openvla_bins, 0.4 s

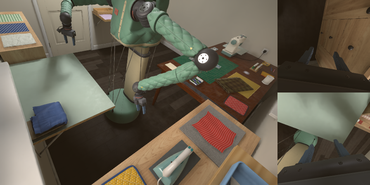R -625 -453 1268, -16 71 69, -95 -31 10, 66. L 20 149 1138, 13 91 40, 62 24 -74, 66. Base. Camera 1663, 16 -71 -69

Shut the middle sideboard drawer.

done
